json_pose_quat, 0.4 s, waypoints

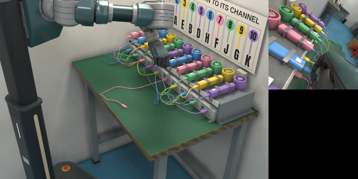R 498 -281 112, 9 2 -100, -35 -93 -5, 0, tips 16 41 106, 19 54 109, 7 45 63, -10 43 55, -22 42 50. Base. Camera -645 -1069 892, 64 54 -55, 65 -76 0
{"arm": {"position": [0.498, -0.281, 0.112], "rotation": [0.017, -0.982, 0.181, -0.040], "gripper": 0.000, "thumb": [0.016, 0.041, 0.106], "index": [0.019, 0.054, 0.109], "middle": [0.007, 0.045, 0.063], "ring": [-0.010, 0.043, 0.055], "little": [-0.022, 0.042, 0.050]}, "base": [0.000, 0.000, 0.000]}

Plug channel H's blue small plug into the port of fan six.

{"arm": {"rotation": [0.018, -0.982, 0.187, -0.033], "thumb": [0.020, 0.061, 0.091], "index": [0.023, 0.035, 0.093], "ring": [-0.011, 0.042, 0.055], "little": [-0.021, 0.042, 0.051]}}
